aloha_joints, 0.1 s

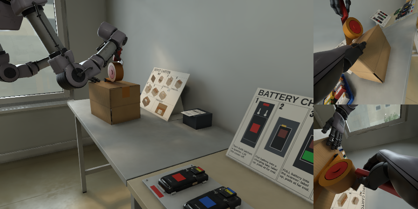R joints 13 14 111 -131 65 108, 548 -132 364, 69 2 -73, 28 91 29, 16, tips 19 28 124, 22 60 125, 5 58 124, -11 49 117, -26 35 98. L joints 6 -3 102 45 -82 -61, 479 100 158, 13 -27 -96, -41 86 -30, 31, tips 56 -104 74, 30 -145 95, 5 -155 99, -20 -146 96, -44 -123 85. Torso joints 604. Base. Camera -341 -1074 434, 77 58 -26, 60 -80 1
[0.109, -0.054, 1.784, 0.783, -1.434, -1.059, 0.32, 0.056, -0.104, 0.074, 0.030, -0.145, 0.095, 0.005, -0.155, 0.099, -0.020, -0.146, 0.096, -0.044, -0.123, 0.085, 0.232, 0.252, 1.942, -2.284, 1.139, 1.888, 0.17, 0.019, 0.028, 0.124, 0.022, 0.060, 0.125, 0.005, 0.058, 0.124, -0.011, 0.049, 0.117, -0.026, 0.035, 0.098, 0.604, 0.000, 0.000, 0.000]

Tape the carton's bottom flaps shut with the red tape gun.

[0.112, -0.064, 1.778, 0.757, -1.451, -1.062, 0.30, 0.056, -0.104, 0.074, 0.030, -0.142, 0.099, 0.005, -0.154, 0.098, -0.020, -0.144, 0.098, -0.044, -0.124, 0.084, 0.251, 0.146, 1.935, -2.382, 1.187, 1.862, 0.01, 0.019, 0.062, 0.110, 0.020, 0.043, 0.118, 0.005, 0.052, 0.121, -0.011, 0.045, 0.115, -0.025, 0.032, 0.095, 0.604, 0.000, 0.000, 0.000]
